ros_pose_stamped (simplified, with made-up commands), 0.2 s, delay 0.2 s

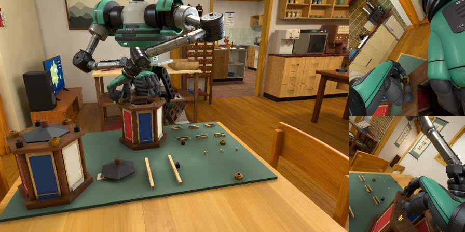R 273 251 215, 16 47 -87, 29 82 50, 15, tips 16 32 124, 24 62 125, 6 62 125, -10 40 66, -21 39 60. L 398 158 192, 1 1 -100, -11 99 1, 11, tips 17 -28 106, 17 -65 107, 6 -44 71, -10 -40 64, -21 -39 58. Base. Camera 1122 775 468, -84 -42 -34, -45 89 0
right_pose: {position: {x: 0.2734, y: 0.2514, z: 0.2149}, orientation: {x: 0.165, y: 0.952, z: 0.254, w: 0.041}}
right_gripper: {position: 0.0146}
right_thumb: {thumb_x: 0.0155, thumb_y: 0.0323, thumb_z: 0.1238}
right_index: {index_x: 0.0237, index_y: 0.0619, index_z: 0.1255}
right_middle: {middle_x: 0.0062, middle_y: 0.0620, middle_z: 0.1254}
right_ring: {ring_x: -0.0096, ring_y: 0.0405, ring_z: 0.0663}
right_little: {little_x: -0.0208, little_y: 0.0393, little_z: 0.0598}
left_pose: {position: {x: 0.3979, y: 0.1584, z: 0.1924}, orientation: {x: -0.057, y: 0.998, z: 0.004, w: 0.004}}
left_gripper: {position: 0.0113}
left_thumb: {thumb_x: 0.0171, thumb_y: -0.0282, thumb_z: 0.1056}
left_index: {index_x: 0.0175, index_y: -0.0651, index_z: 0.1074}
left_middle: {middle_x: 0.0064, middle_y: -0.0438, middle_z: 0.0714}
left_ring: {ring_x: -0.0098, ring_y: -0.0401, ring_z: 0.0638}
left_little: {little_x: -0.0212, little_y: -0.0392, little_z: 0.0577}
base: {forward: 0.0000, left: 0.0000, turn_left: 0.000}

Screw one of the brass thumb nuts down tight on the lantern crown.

right_pose: {position: {x: 0.2746, y: 0.2501, z: 0.2073}, orientation: {x: 0.167, y: 0.953, z: 0.249, w: 0.041}}
right_gripper: {position: 0.0302}
right_thumb: {thumb_x: 0.0131, thumb_y: 0.0169, thumb_z: 0.1261}
right_index: {index_x: 0.0238, index_y: 0.0620, index_z: 0.1255}
right_middle: {middle_x: 0.0062, middle_y: 0.0621, middle_z: 0.1254}
right_ring: {ring_x: -0.0097, ring_y: 0.0406, ring_z: 0.0662}
right_little: {little_x: -0.0213, little_y: 0.0388, little_z: 0.0596}
left_pose: {position: {x: 0.3971, y: 0.1562, z: 0.1922}, orientation: {x: 0.376, y: 0.927, z: 0.000, w: 0.002}}
left_gripper: {position: 0.0000}
left_thumb: {thumb_x: 0.0179, thumb_y: -0.0350, thumb_z: 0.1030}
left_index: {index_x: 0.0191, index_y: -0.0558, index_z: 0.1035}
left_middle: {middle_x: 0.0064, middle_y: -0.0439, middle_z: 0.0667}
left_ring: {ring_x: -0.0097, ring_y: -0.0400, ring_z: 0.0593}
left_little: {little_x: -0.0204, little_y: -0.0397, little_z: 0.0550}
base: {forward: -0.0001, left: 0.0000, turn_left: 0.000}
